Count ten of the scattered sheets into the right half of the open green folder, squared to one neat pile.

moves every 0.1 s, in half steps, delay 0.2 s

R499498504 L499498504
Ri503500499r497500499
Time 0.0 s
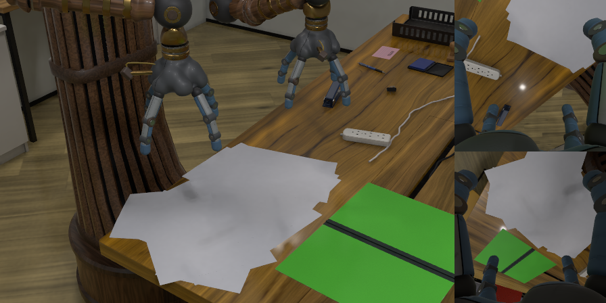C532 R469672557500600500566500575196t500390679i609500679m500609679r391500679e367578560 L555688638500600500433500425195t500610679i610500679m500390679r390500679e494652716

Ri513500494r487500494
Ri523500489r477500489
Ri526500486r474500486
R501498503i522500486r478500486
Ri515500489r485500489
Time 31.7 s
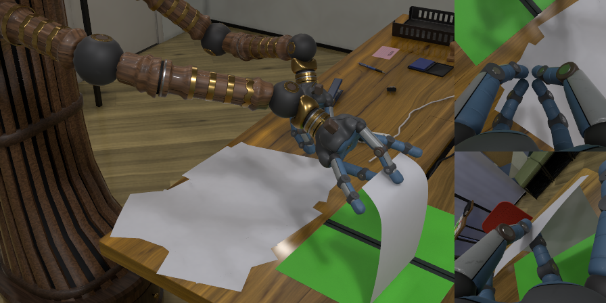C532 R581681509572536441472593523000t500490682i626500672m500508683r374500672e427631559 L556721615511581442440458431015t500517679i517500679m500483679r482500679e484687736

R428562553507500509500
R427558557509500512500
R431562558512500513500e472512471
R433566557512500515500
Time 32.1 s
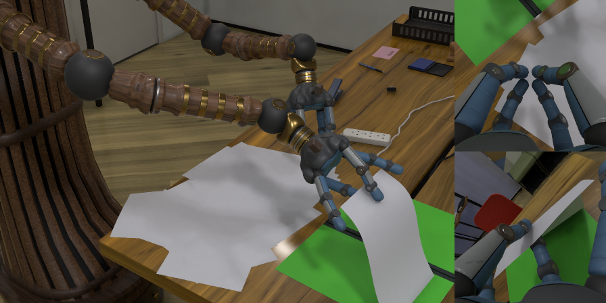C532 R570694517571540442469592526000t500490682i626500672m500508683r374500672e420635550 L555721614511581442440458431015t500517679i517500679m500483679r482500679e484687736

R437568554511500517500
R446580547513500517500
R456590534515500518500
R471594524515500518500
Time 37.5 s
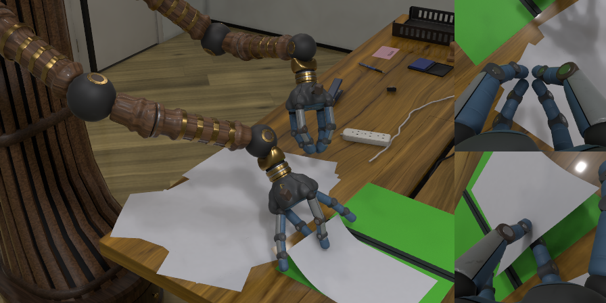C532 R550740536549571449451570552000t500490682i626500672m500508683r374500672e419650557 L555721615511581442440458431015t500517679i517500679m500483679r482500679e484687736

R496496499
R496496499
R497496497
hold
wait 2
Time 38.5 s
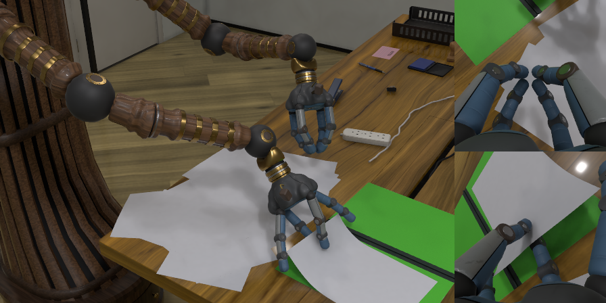C532 R549740534550571450449571550000t500490682i626500672m500508683r374500672e418650555 L555721615511581442440458431015t500517679i517500679m500483679r482500679e484687736

R493498495500488500500
R496498501500488500500
R496498499
hold
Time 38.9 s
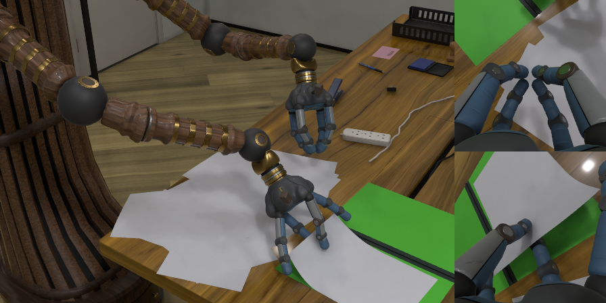C532 R549740534554571455446571545000t500490682i626500672m500508683r374500672e415650551 L555721615511581442440458431015t500517679i517500679m500483679r482500679e484687736

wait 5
R497500501
hold
R496498501
hold
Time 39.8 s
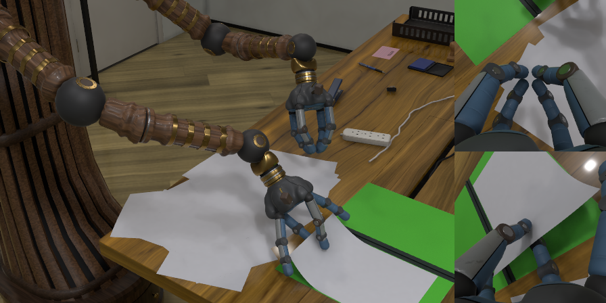C532 R549740534555571456445571545000t500490682i626500672m500508683r374500672e415650550 L555721615511581442440458431015t500517679i517500679m500483679r482500679e484687736

Rt500509495i502500499m500490496r498500499 L496498499
Rt500498497i509500494m500501498r491500494 L492500497
R497496501t500486499i516500489m500515498r484500489 L487504495
R497492501t500483499i516500488m500518497r484500488 L479508493
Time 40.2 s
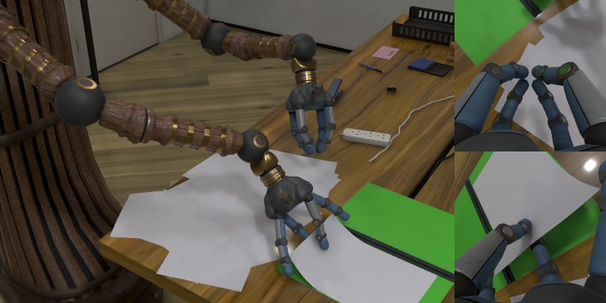C532 R549740534555571456445571545000t500490682i628500671m500508683r373500671e414650550 L555721615511581442440458431015t500517679i517500679m500483679r482500679e484687736

R492490504t500483499i511500491m500524500r488500491 L475510491
R484492509t500493498m500512499e498494495 L475510491
R469490521i504500496e493490485 L476510490
R455484533501502504500e486492480 L474510489
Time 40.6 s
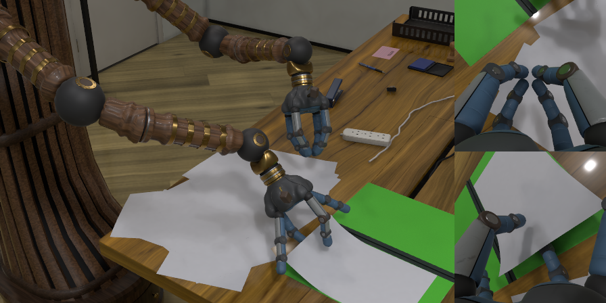C532 R549739535555571456445571545030t500474680i643500660m500523680r356500660e414649549 L552723613511581442440458431015t500517679i517500679m500483679r482500679e482689735

R442474543498506512500r498500498e491486484 L474510489
R436462550497510520500i505500496e503470491 L475510491
R430460554497512522500 L475512491e499504496
R423472558497512520500i503500497 L475514491e498502495
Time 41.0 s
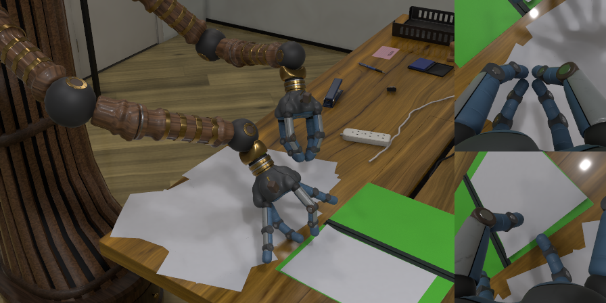C532 R540736542552572454443569545037t500472679i643500661m500528679r356500659e410646544 L547726611511581442440458431015t500517679i517500679m500483679r482500679e479692735

R418484558498510518500 L477514492e494506492
R417488556498508518500 L478514490e493508491
R415490555498508516500 L480516491e493508489
R414492557497510516500 L481520493502500501500
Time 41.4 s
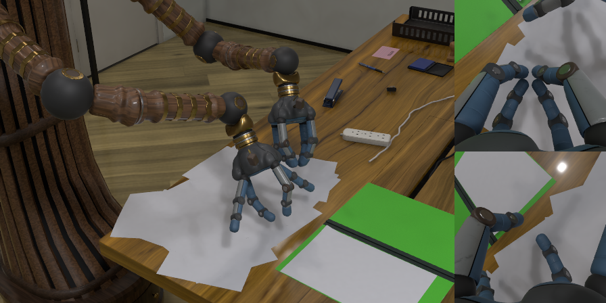C532 R523730554538577449438562548037t500472679i646500657m500528679r356500659e410641542 L542729609511581442440459431015t500517679i517500679m500483679r482500679e477694735

R416494558497508516500 L485522495
R418494560498508516500 L489524496
R416496558499508515500 L492524497
R416500558497508514500 L494524500
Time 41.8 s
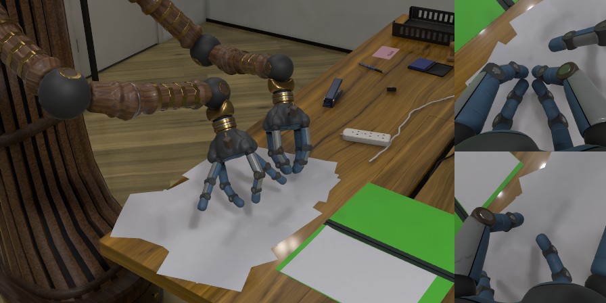C532 R502728568525580446434555551037t500472679i646500657m500528679r356500659e409641541 L538735607510581443441459431015t500517679i517500679m500483679r482500679e474697734

R419508554497508514500e511516517 L494524500
R426516553497508514500e512518519 L496524499
R444526538499506510500 L498522499
R467538522500504506500 L498518499
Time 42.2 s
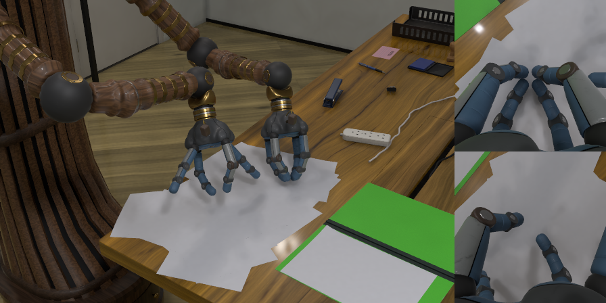C532 R487729579516581444432550553037t500472679i646500657m500528679r356500659e410643542 L538740607510581443441459431015t500517679i517500679m500483679r482500679e472699733

R484538509501502504500 L496512499
R495528502 L496506499
R498514499
L498504499
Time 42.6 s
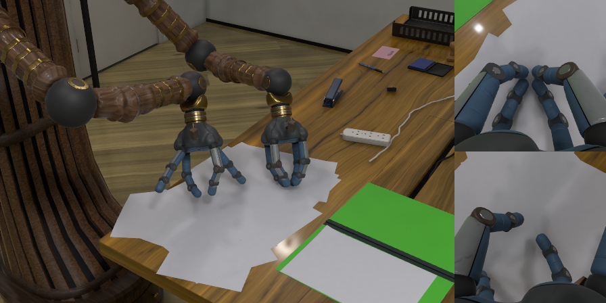C532 R478736585510581443431547555037t500472679i646500657m500528679r356500659e411648545 L538744607510581443441459431014t500517679i517500679m501483678r483501678e471700732

Lm498498501r498498501
Rr497501497
R498500499r496501496 Lr498497501
Rr496501495 Lm497497502r497497502
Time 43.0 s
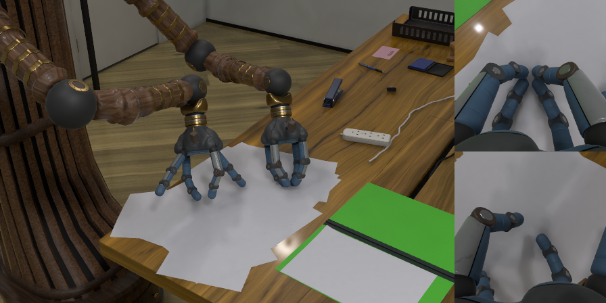C532 R479738585510582443431547555037t500472679i646500657m500528679r356500659e411649546 L538744607510581443441459431013t500517679i517500679m502484678r484502678e471700732

R496500499t500497500m500503500r495501495 Lr497496502
R489500500499494502500t500493500m500507500r495501494 Lm496496502
R480500503499488502500r496501495 Lr497496502
R470498507498480499500r496501495 Lm496496502r497495502
R465498509500474500500r496501495 L496504499
R463500508499474502500r496501494 Lm496496502r496495502
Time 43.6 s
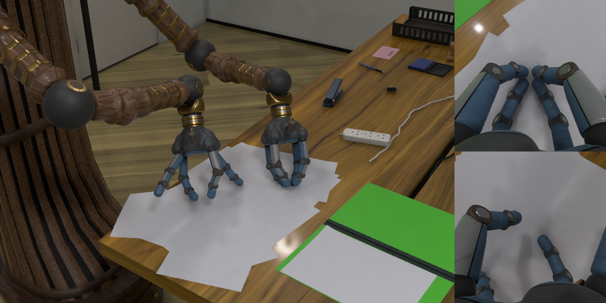C532 R477738585512582444429547552047t500466679i646500657m500533679r355499658e409649544 L538744607510581443441459431013t500517679i517500679m501484678r484501678e471700732

R463500508499474502500r495501493
R464500511500472500500r497501496 Lm495496502
R466500513499472502500r496501495 Lr496495502
R465500515499474502500r496500495 Lm495495502
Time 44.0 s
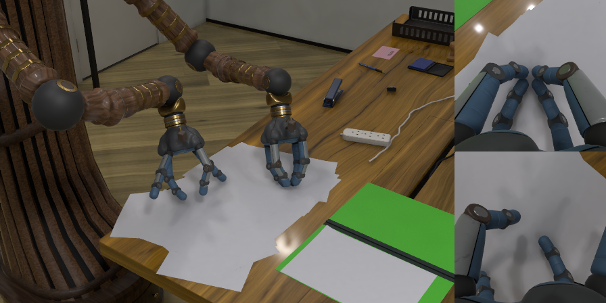C532 R468738587525582448419547535050t500465679i646500657m500535679r355500659e404645537 L538744607510581442441459431014t500517679i517500679m501484679r484501679e471700733

R467500516500476500500r495500494
R475500512500480500500r495501493 Lr495495502
R481496510500486500500r496501495 L498504499
R486484521501494496500r496501494 L502492505m494495502r495495502e509490503
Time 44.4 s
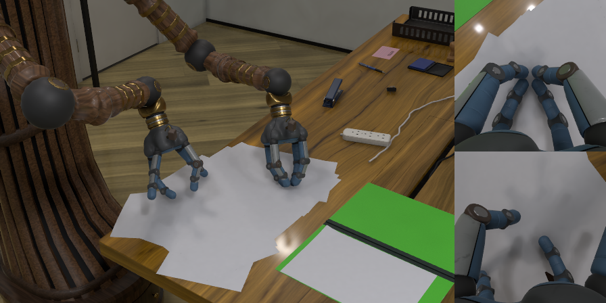C532 R462738591535581454414547518050t500465679i646500657m500535679r356500659e401642534 L538744607510581442440459431014t500517679i517500679m501483679r484500679e471700732

R487470536505504491500r497500497 L507476515e514486509
R482468564511510487500r497499498 L517458525r497496501e518482515
R473474588516514484500 L525444532m502502499r501502499e524478517
R469486599518516485500 L535446538m504504499r503504499e526474516
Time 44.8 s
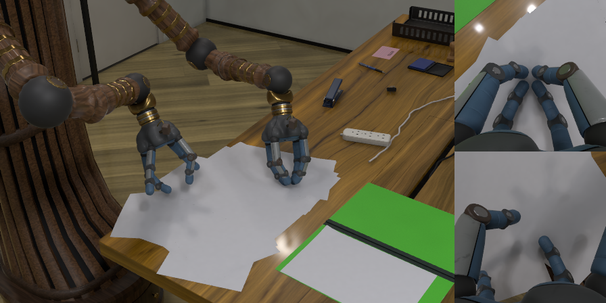C532 R459734597540581457416551518050t500465679i646500657m500535679r357501660e402644535 L539741609510581443441459431019t500517679i517500679m495479680r479496680e473698735

R469498601517514487500r499500499 L543456540m504504499r503504499e528472516
R467510601515514488500 L550464539e529470514
R464516597515514486500 L552468539e528470512
R454532583512512485500 L554470540e526470509
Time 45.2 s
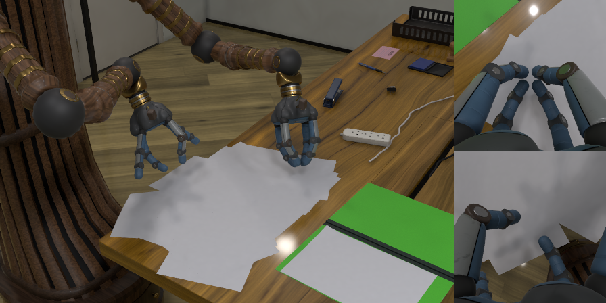C532 R453732619544582463424556534050t500465679i646500657m500535679r354500657e407658547 L548730618510581443441459431015t500517679i517500679m499482679r482499679e478692739

R450550565506508483500 L552472539e526470509
R471562534500504483500 L547476535e525472507
R498566506495502483500 L540480531e521476505
R510550491494500487500 L529486521500500500500
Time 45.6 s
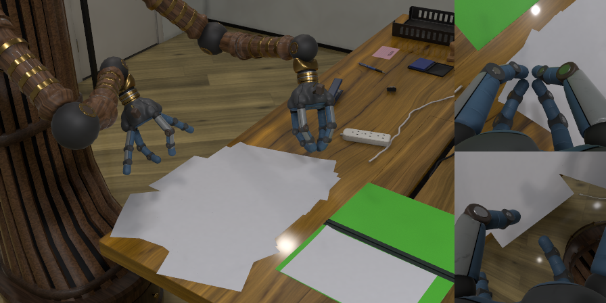C532 R445739635549580465433560544050t500465679i646500657m500535679r354500657e408670557 L559725625510581443441459431015t500517679i517500679m499483679r482500679e482688741

R510528489 L515490512
R505510493499498497500 L504494506
R499502497
R497498501500500500500
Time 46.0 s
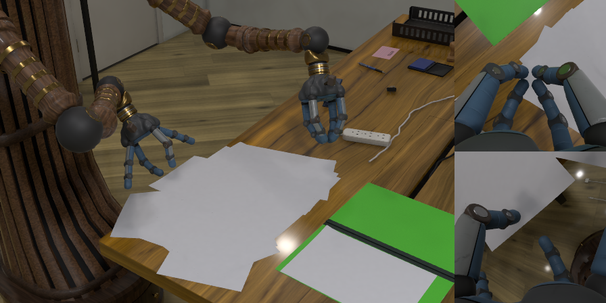C532 R447749635556573461440568542050t500465679i646500657m500535679r354500657e408674561 L566722630510581442441458431015t500517679i517500679m499483679r482500679e485684743

hold
R503500497t500503500m500497500
R525498483t500505500m500494500
R547496470500502500500
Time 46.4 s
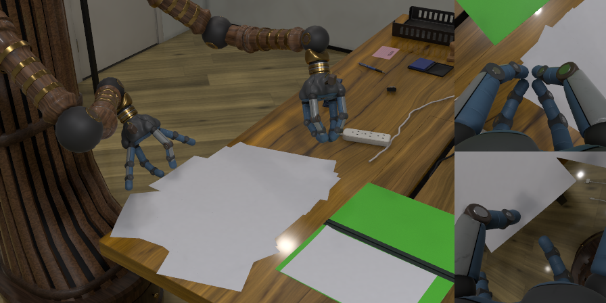C532 R447750635556573461440568541050t500465679i646500657m500535679r354500657e408674561 L566722631510581442441458431015t500517679i517500679m499483679r482500679e485684743

R547492468500504500500t500505500m500494500
R536488475t500505500m500494500
R524484487500502500500t500505500m500494500
R513482492t500505500m500494499
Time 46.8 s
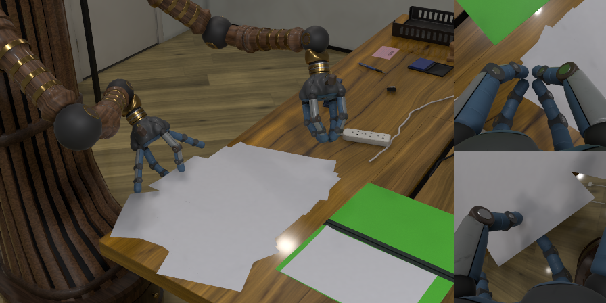C532 R456749629555573460440568543038t500471679i646500657m500529679r354500657e408669557 L566722631510581443441458431015t500517679i517500679m499483679r482500679e485684743

R505482498499502496500t500505500m500494499
R500482500496500492500t500505500m500494500
R498484499t500505500
R499486497t500505500m500495500
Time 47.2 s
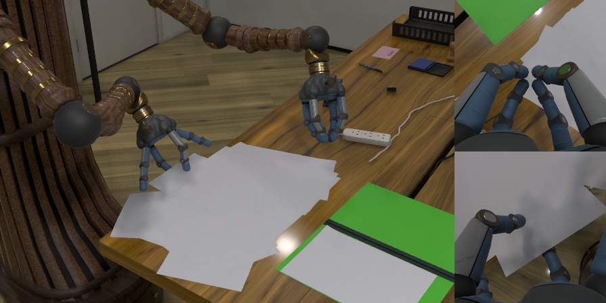C532 R459746628555573459442569543026t500477679i646500657m500522679r354500657e409668557 L566722631510581442441458431015t500517679i517500679m499483679r482500679e485684743

R501488496t500505500m500494500
R504488495501502503500t500505500m500494500
R504488495503502503500t500505500m500494500
R504488495503500503500t500505500m500494499
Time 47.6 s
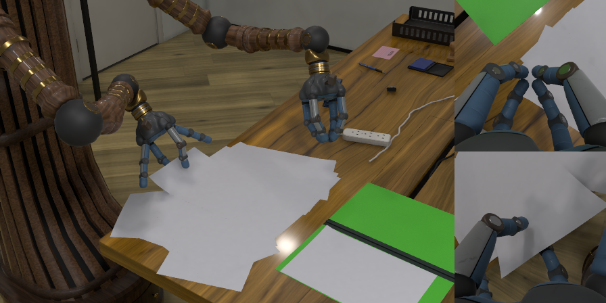C532 R460742627557571459442570542012t500484679i646500657m500516679r354500657e410666556 L566722631510581442441458431015t500517679i517500679m499483679r482500679e485684743

Rt500505500m500494499
Rt500505500m500493500
Rt500505500m500494502
Rt500507499m500493500
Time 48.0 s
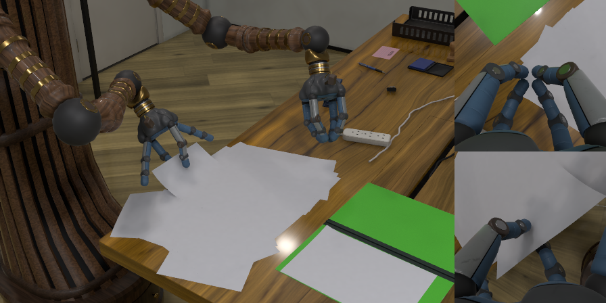C532 R461741626555573459441568543001t500489679i646500657m500510679r354500657e409665555 L566722631510581442441458431015t500517679i517500679m499483679r482500679e485684743

Rt500508499m500492498
Rt500508498i498500501m500490496r501500501
Rt500508495i493500506m500486494r506500505
Rt500508494i492500506m500485493r507500506
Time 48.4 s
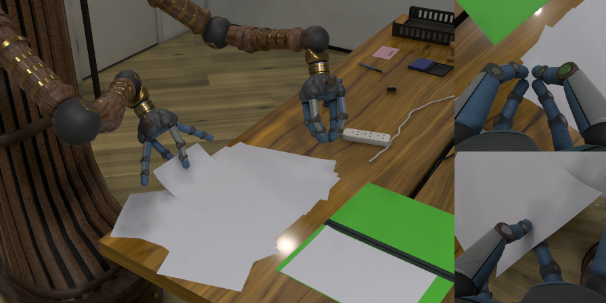C532 R461741626555573459441568543000t500491682i646500657m500510683r354500657e409665555 L566722631510581442441458431015t500517679i517500679m499483679r482500679e485684743

Rt500509494i493500506r508500506
Ri492500506r508500506
R498496499i493500505r508500506
R500482500503500503500i492500505r508500505
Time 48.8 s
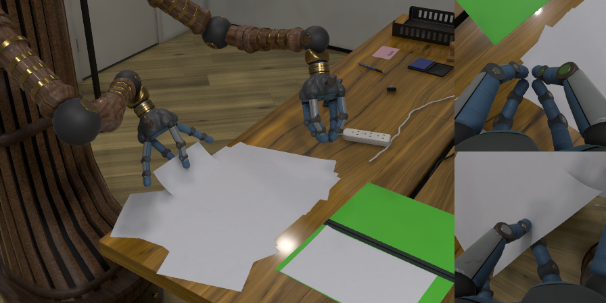C532 R461741626555573459441568543000t500489682i638500664m500508683r362500664e409665555 L566722631510581442441458431015t500517679i517500679m499483679r482500679e485684743

R501462498506500508500i493500505r507500505
R502434494510500514500i494500504r505500503
R507410492513500517500r503500502
R515398486515500518500r502500501
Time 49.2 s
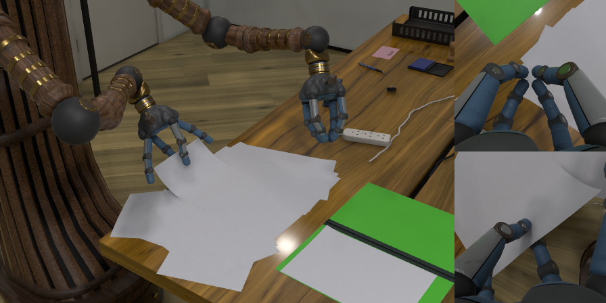C532 R461735626552577462438564545000t500489682i629500670m500508683r371500670e409661551 L566722631510581442441458431015t500517679i517500679m499483679r482500679e485684743

R521396482513500517500
R529398478510500514500
R535402474507500511500
R541406468504500508500
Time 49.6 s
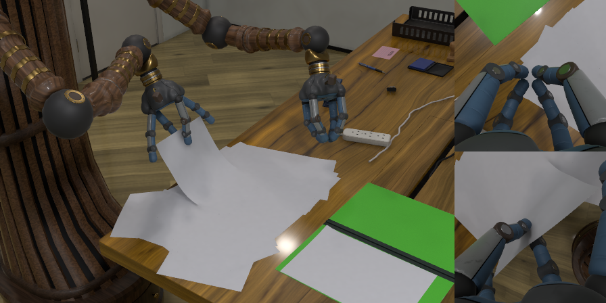C532 R465713624541586470430551551000t500489682i627500672m500508683r373500671e408651544 L566722631510581442441458431015t500517679i517500679m499483679r482500679e485684743

R547412463
R552420459499500497500e504442482
R556426454498500495500
R560432449494500492500
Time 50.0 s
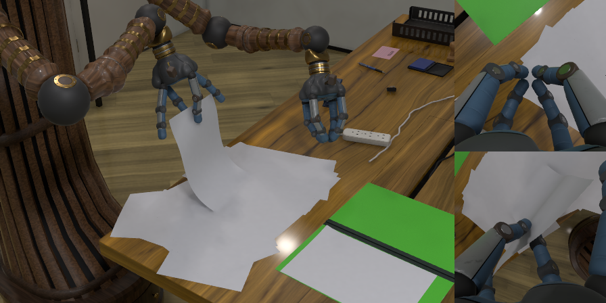C532 R473696617537589473428546552000t500489682i627500672m500508683r373500672e409643541 L566722631510581442441458431015t500517679i517500679m499483679r482500679e485684743

R564440444493500489500e497448484
R566450438492500487500e496424482
R566460434491500484500e490428480
R566470432489500483500
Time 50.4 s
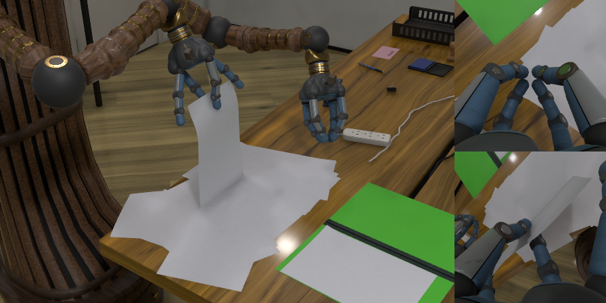C532 R487681606541586470430551550000t500489682i627500672m500508683r373500672e409630537 L566722631510581442441458431015t500517679i517500679m499483679r482500679e485684743

R567480428489500483500
R566488426491500484500
R565492423491500484500
R564494421489502483500e488516492
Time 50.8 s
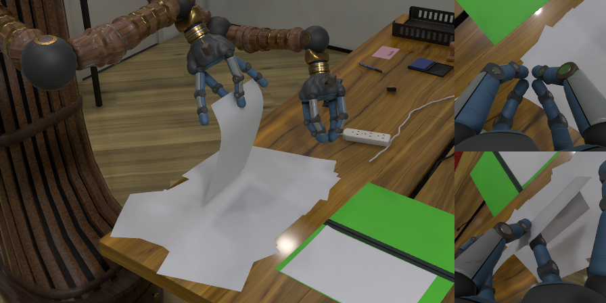C532 R505673589551578462437563545000t500489682i627500672m500508683r373500672e405619532 L566722631510581442441458431015t500517679i517500679m499483679r482500679e485684743

R564496421489502483500e491520495
R563498423490502486500
R564498421490502486500
R564500421491504484500 L498498499
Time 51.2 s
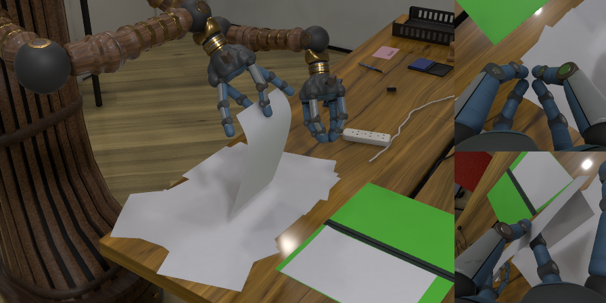C532 R519672573557570457444571542000t500489682i627500672m500508683r373500672e404620531 L566722631510581443441459431015t500517679i517500679m499483679r482500679e485684743

R564500421489504483500
R565500423488502485500
R565502423490502486500
R567502424492502487500e517510517
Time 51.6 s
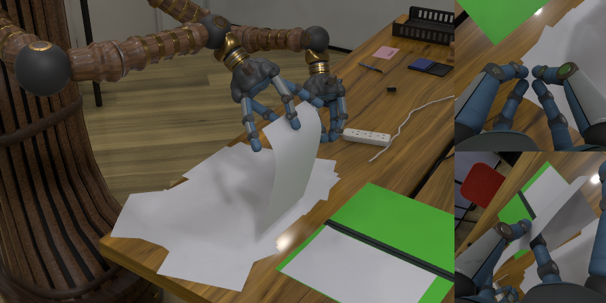C532 R536671553562560449453580537000t500490682i626500672m500508683r373500672e405622532 L566722631510581443441459431015t500517679i517500679m499483679r482500679e485684743

R567502424492502487500e522508521
R568502426489500488500
R570504427489500488500
R571504430491500488500
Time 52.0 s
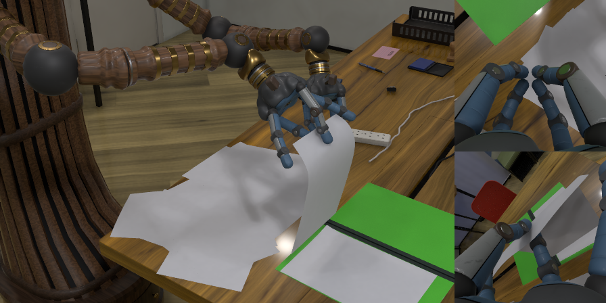C532 R550671538566552445460586533000t500490682i626500672m500508683r373500672e408623535 L566722631510581443441459431015t500517679i517500679m499483679r482500679e485684743

R571508431493500489500
R569510437493498489500
R565514442493498489500
R550528454493500491500
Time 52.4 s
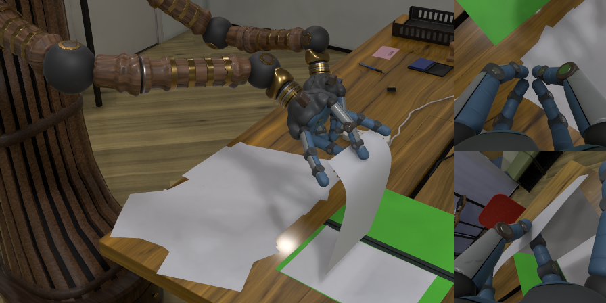C532 R568672519569543442467590527000t500490682i626500672m500508683r373500672e418627546 L566722631510581443441459431015t500517679i517500679m499483679r482500679e485684743

R537546468494500492500
R524556479494500494500
R492568504499500497500
R456574534503498503500e478532479
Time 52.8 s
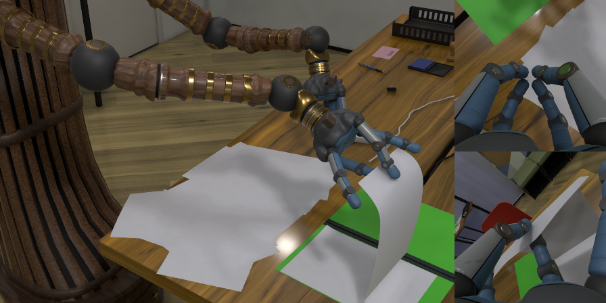C532 R580679509571537440472593524000t500490682i626500672m500508683r373500672e427633560 L566722631510581443441459431015t500517679i517500679m499483679r482500679e485684743

R435570547506500506500
R428558555509500510500
R428560560511500512500
R433562559510500514500
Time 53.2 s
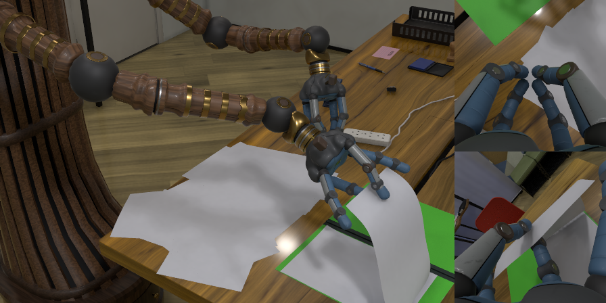C532 R573692515571539441470592525000t500490682i626500672m500508683r373500672e421637553 L566722630510581442440458431015t500517679i517500679m499483679r482500679e485684743

R436568556512500515500
R437574552514500515500e481522489
R448582541513500517500
R461590533515500518500
